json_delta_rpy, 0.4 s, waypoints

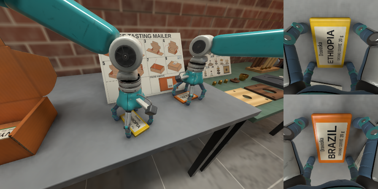R 541 -215 791, 1 0 -100, 96 -28 1, 100, tips 0 -57 123, 57 0 123, 0 56 123, -58 0 123. L 391 31 791, 0 0 -100, -99 14 0, 101, tips 0 57 123, 57 0 123, 0 -57 123, -58 0 123. Base. Head 0 33. Camera 164 0 1042, 84 0 -54, 0 -100 0

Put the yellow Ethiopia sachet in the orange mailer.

{"right": {"position": {"x": -0.8, "y": -0.7, "z": 0.6}, "rotation": {"roll": -0.4, "pitch": 0.3, "yaw": 0.6}, "grip": 0.69, "thumb": {"thumb_x": 0.0, "thumb_y": 5.3, "thumb_z": 0.9}, "index": {"index_x": -9.8, "index_y": 0.0, "index_z": 0.8}, "middle": {"middle_x": 0.0, "middle_y": -8.6, "middle_z": 0.8}, "ring": {"ring_x": 9.7, "ring_y": 0.0, "ring_z": 0.9}}, "left": {"position": {"x": -0.2, "y": 1.2, "z": 0.6}, "rotation": {"roll": 0.0, "pitch": 0.5, "yaw": -0.1}, "grip": 0.70, "thumb": {"thumb_x": 0.0, "thumb_y": -3.6, "thumb_z": 0.0}, "index": {"index_x": -8.4, "index_y": 0.0, "index_z": -0.2}, "middle": {"middle_x": 0.0, "middle_y": 8.5, "middle_z": -0.2}, "ring": {"ring_x": 7.3, "ring_y": 0.0, "ring_z": 0.3}}, "head": {"pan": -0.1, "tilt": 0.0}}
